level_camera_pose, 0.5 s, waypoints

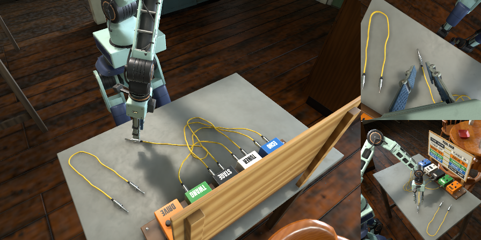R -171 691 568, -18 98 3, 18 0 98, 34. Base. Camera 769, -2 75 66, 100 2 0
R457673392482598503518500598034 B500500500

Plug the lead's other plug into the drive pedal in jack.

R455675393482598504519499598034
